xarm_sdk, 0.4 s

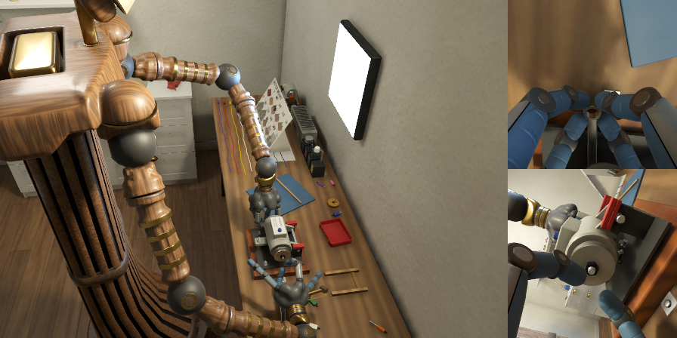R 528 -343 927, 19 98 1, -41 9 -91, 25, tips 0 -22 163, 146 0 157, 0 23 163, -146 0 158. L 553 -68 873, 0 -5 -100, 74 67 -4, 20, tips 0 18 179, 18 0 179, 0 -22 179, -22 0 178. Base. Camera 76 -1170 2166, 27 72 -64, 94 -34 2
right.set_servo_cartesian([528.1, -343.4, 926.9, -89.5, 24.7, -11.0])
right.set_gripper_position(109)
right.move_thumb(0.0, -22.2, 163.1)
right.move_index(146.2, 0.3, 157.3)
right.move_middle(0.1, 22.5, 163.3)
right.move_ring(-145.8, 0.0, 157.8)
left.set_servo_cartesian([553.1, -68.2, 873.4, -177.7, 2.2, 132.0])
left.set_gripper_position(87)
left.move_thumb(0.0, 17.6, 179.4)
left.move_index(18.0, 0.4, 179.2)
left.move_middle(0.4, -21.9, 179.2)
left.move_ring(-22.4, 0.5, 178.4)
base.move(0.0, 0.0, 0.0)

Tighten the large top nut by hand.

right.set_gripper_position(110)
right.move_thumb(0.0, -22.9, 162.8)
right.move_index(146.6, 0.3, 157.5)
right.move_middle(0.0, 22.4, 163.3)
right.move_ring(-145.0, 0.0, 157.9)
left.set_servo_cartesian([553.1, -68.4, 873.1, -177.7, 2.2, 132.0])
left.set_gripper_position(0)
left.move_thumb(0.0, 0.5, 168.6)
left.move_index(-6.5, 0.5, 163.0)
left.move_middle(0.2, 4.9, 163.5)
left.move_ring(2.4, -0.2, 164.1)
